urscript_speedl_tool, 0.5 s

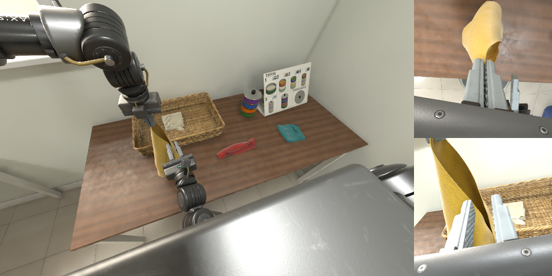R -136 476 307, -42 0 91, 91 0 42, 22. L -204 388 352, -3 100 9, 99 1 16, 2. Base. Camera 784, 0 81 59, 100 0 0

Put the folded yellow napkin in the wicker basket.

speedl(in_tool([0.005, 0.044, 0.022, 0.40, 0.00, 0.00]), a=5) # right
rq_move(204) # right
speedl(in_tool([0.000, 0.000, 0.000, 0.00, 0.00, 0.00]), a=5) # left
rq_move(255) # left
set_base([0.000, 0.000, 0.000])
